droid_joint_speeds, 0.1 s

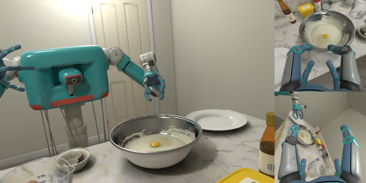R joints 26 34 12 133 -95 67 -105, 412 -179 352, 48 87 -7, 88 -47 10, 126, tips 0 -73 123, 72 0 123, 0 72 123, -72 0 123. L joints 15 43 3 133 -133 87 -32, 460 311 176, 72 -26 -65, 16 -85 51, 55, tips 0 34 123, 34 0 123, 0 -34 123, -34 0 123. Torso joints 528. Camera 1242 -89 393, -90 37 -22, 39 91 -10

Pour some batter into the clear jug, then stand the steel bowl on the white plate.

[-0.06, -0.02, 0.00, 0.00, 0.00, -0.01, -0.06, 0.00, 0.000, 0.000, 0.000, 0.000, 0.000, 0.000, 0.000, 0.000, 0.000, 0.000, 0.000, 0.000, 0.11, -0.22, -0.42, -0.03, -0.41, 0.03, 0.14, 0.56, 0.000, 0.000, 0.000, 0.000, 0.000, 0.000, 0.000, 0.000, 0.000, 0.000, 0.000, 0.000, 0.018]
